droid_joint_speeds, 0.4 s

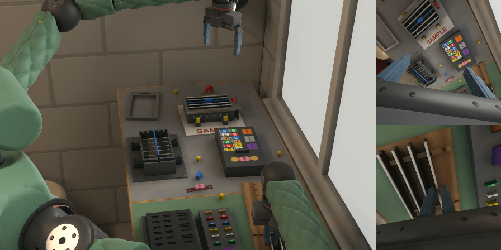R joints 121 80 -121 128 -87 86 3, 565 -432 35, 0 0 -100, -70 71 0, 13. L joints 119 17 -104 64 117 -97 46, 916 30 340, 0 0 -100, 0 -100 0, 110. Torso joints 460. Base. Camera -450 -1016 1127, 64 55 -54, 66 -75 1

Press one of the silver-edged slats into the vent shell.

[-0.01, 0.00, 0.00, 0.00, 0.00, 0.00, 0.00, 1.00, 0.00, 0.00, 0.00, 0.00, 0.00, 0.00, 0.00, 0.00, 0.000, 0.000, 0.000, 0.000]
